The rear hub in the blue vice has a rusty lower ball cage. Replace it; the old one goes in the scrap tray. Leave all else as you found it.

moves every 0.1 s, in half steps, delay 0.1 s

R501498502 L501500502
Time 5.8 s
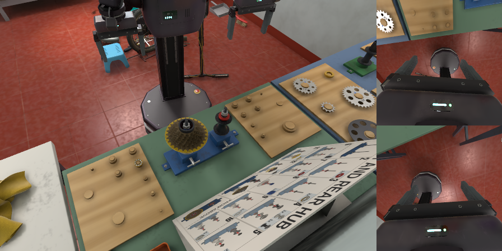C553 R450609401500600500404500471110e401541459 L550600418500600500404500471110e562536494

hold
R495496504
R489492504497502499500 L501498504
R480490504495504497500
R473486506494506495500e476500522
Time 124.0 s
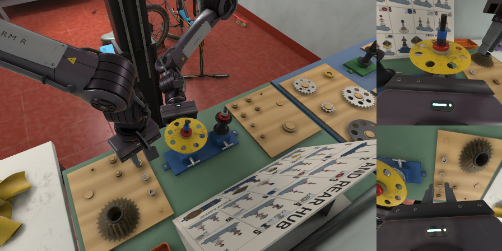C553 R473629322500600500424500435026e406527322 L501639338524521405403500475023e529587448

R552416538501508502500e543460489
R564430545500508500500e568448489
R578452553500508500500e589456495
R583474558501508502500e597466503
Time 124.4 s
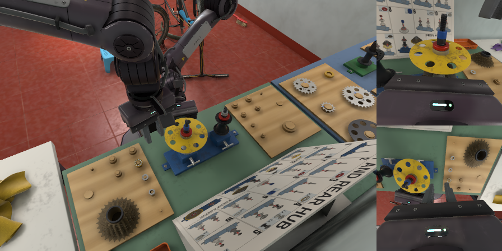C553 R485612329501600499420500440026e419518320 L501639338524521405403500475023e529587448

R575496552501508502500e589488510
R561512542500506500500e571508513
R534530527
R510544512499504498500
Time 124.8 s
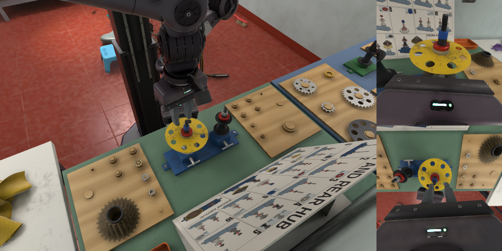C553 R500612340500600500417499444026e435518322 L502639338524521405403500475023e529587448

R499546503
R498540501
R499524503500502500500e499524503
hold
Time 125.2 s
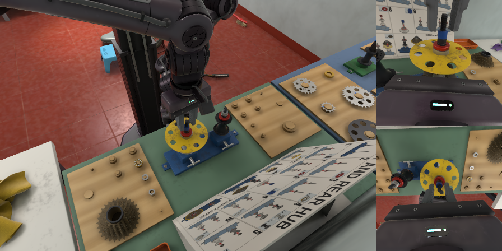C553 R501622340500600500416500446026e436524323 L501639338524521405403500475023e529587448

hold
hold
R499498503500500500474
hold
hold
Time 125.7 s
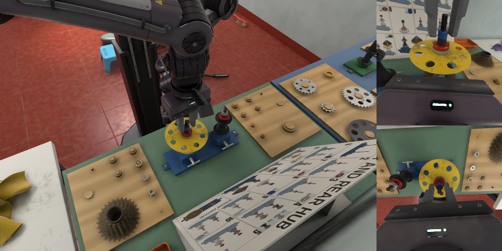C553 R501622340500600500415500447026e436524323 L501639338524521405403500475023e529587448

hold
hold
hold
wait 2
R501478502
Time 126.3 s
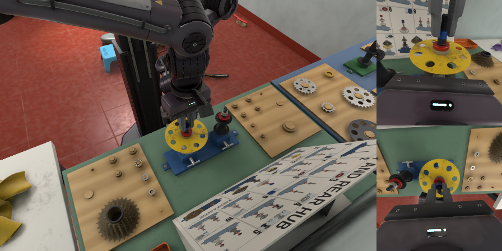C553 R501622340500600500415500447015e436524323 L501639338524521405403500475023e529587448

R500456500
R500446500
R496448495
R488460474
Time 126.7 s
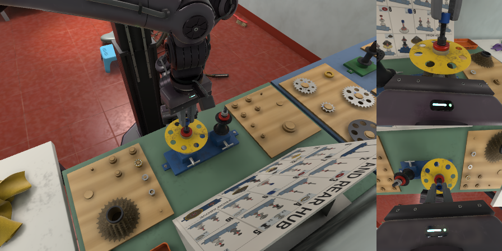C553 R501613340500600500416500446015e434519322 L501639338524521405403500475023e529587448

R478476450
R468492426
R464504413e458486494
R464518411
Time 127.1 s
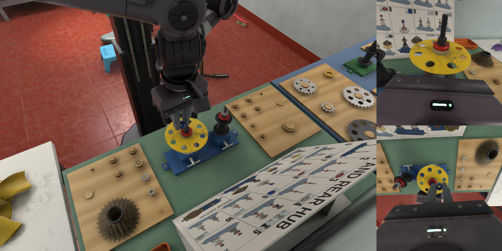C553 R495609327500600500415500447015e426516320 L501639338524521405403500475023e529587448

R462528413
R467544420
R470558430
R475572441
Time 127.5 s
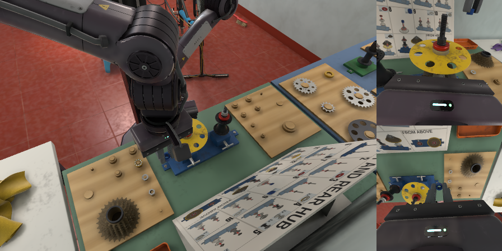C553 R488617308500600500416500447015e421519320 L501639338524521405403500475023e529587449

R479582452
R485588465e526542509
R490592476e533546513
R496596487e540554519
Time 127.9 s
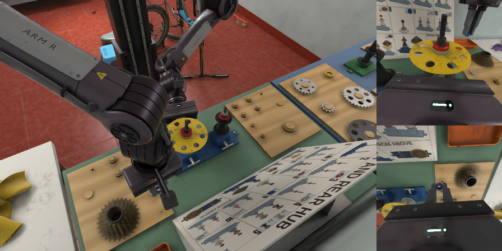C553 R483636297500600500415500447015e426529322 L501639338524521405403500475023e529587449

R496592495
R497574499
R499550503
R501524504
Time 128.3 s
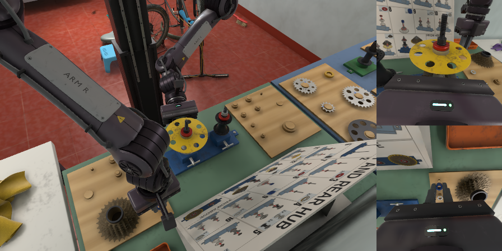C553 R483654295500600500415500447015e433539326 L501639338524521405403500475023e529587448

hold
hold
hold
hold
R499502503
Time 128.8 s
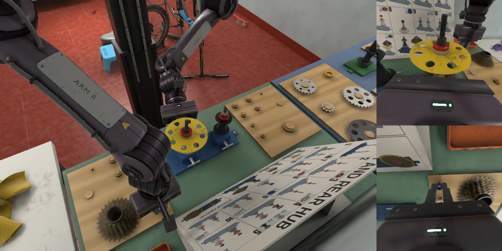C553 R483656295500600500416500447015e433540326 L501639338524521405403500475023e529587448

R499508503
R499510503
R499508503
R499508503
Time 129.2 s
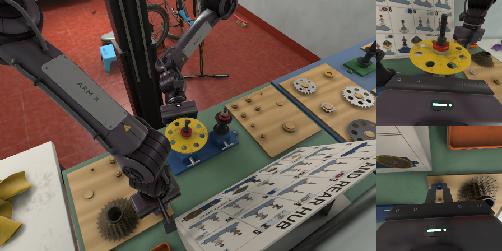C553 R483659295500600500415500447015e434541327 L501639338524521405403500475023e529587448

R499508503
hold
hold
hold
R499500503500500500515
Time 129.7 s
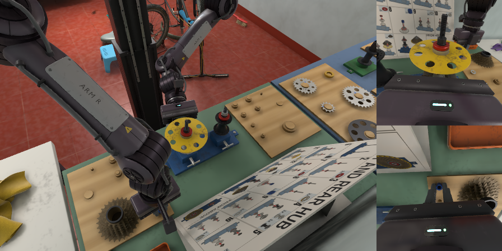C553 R483660295500600500415500447015e435542328 L501639338524521405403500475023e529587448

R499500503500500500510
hold
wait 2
R501498504
hold
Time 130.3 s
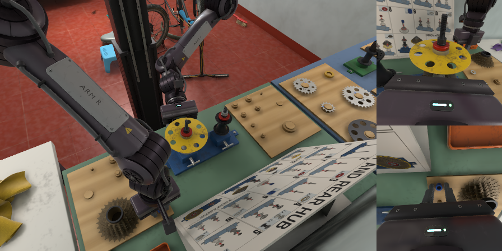C553 R483660295500600500415500447025e435542328 L501639338524521405403500475023e529587448

hold
hold
hold
R499472503
R499444504
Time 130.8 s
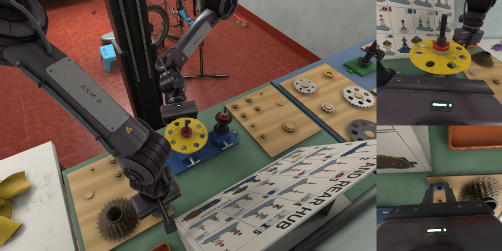C553 R483658296500600500416500446025e434541327 L501639338524521405403500475023e529587448

R500418506e471448474
R502402512e469438474
R507394521e469440480
R512394530e477446486
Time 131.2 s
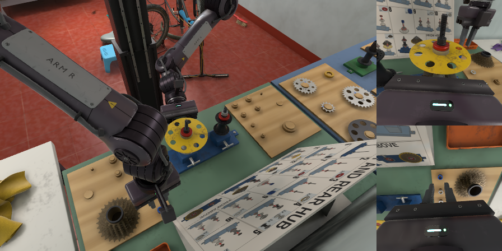C553 R484638298500600500415500447025e425528321 L501639338524521405403500475023e529587449

R515400541e484452490
R521408554e492458494
R526420569
R532432580
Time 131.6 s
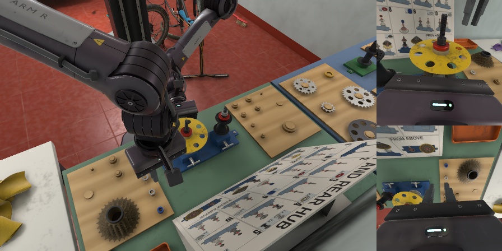C553 R488618309500600499416500447025e421519320 L501639338524521405403500475023e529586448

R535450590
R539466597
R539482599e544500505
R536496596e549506508
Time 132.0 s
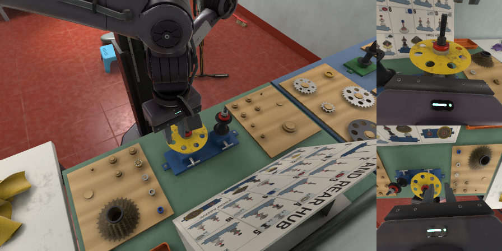C553 R496610329500600500415500447025e428517320 L501639338524521405403500475023e529587448

R527510573e545514509
R519524546e530518507
R508544525e519524507
R500554508
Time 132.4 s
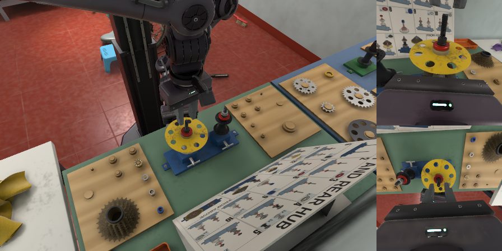C553 R501615340500600500415500447025e435521322 L502639338524521405403500475023e529587449

R498554501
R498546501
R499526503
hold
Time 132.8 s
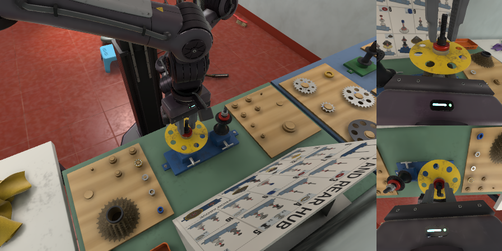C553 R501625340500600500415500447025e436526323 L501639338524521405403500475023e529587448

hold
hold
R499498503500500500475
hold
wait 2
